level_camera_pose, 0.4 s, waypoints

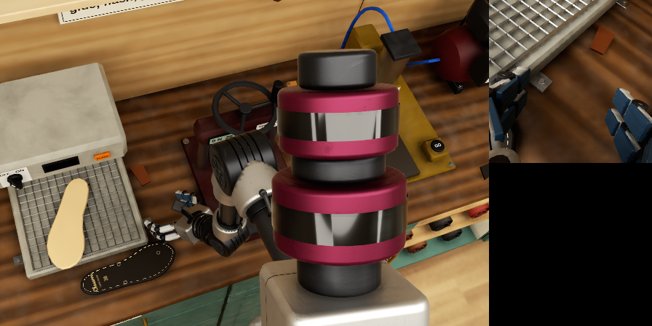R -40 1404 611, -56 67 48, 65 0 76, 100. Camera 1430, 10 87 48, 99 -11 0
R490851403444567548565500576100

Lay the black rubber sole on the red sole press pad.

R492854398444567548564499576100
